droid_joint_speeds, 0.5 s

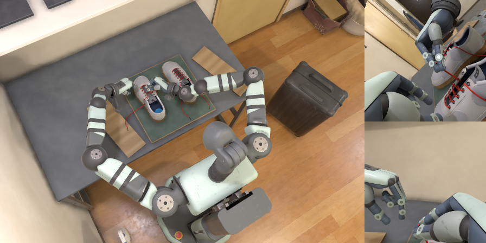R joints 99 37 70 112 10 36 -15, 568 21 936, 24 78 -58, 97 -15 20, 0, tips 11 37 105, 14 43 106, 5 37 54, -8 36 48. L joints 106 34 66 73 23 -41 -96, 603 85 926, 5 -29 -96, -27 92 -30, 8, tips 12 -24 105, 13 -54 105, 6 -36 62, -8 -34 56. Torso joints 639. Base. Camera -30 280 2260, 27 -23 -94, -51 -86 6

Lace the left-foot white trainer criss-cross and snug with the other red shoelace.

[0.24, 0.11, 0.36, 0.16, 0.54, 0.13, 0.92, 1.00, 0.000, 0.000, 0.000, 0.000, 0.000, 0.000, 0.000, 0.000, 0.000, 0.000, 0.000, 0.000, 0.00, 0.00, 0.00, 0.00, 0.00, 0.00, 0.00, 0.90, 0.000, 0.000, 0.000, 0.000, 0.000, 0.000, 0.000, 0.000, 0.000, 0.000, 0.000, 0.000, 0.001, 0.000, 0.000, 0.000]
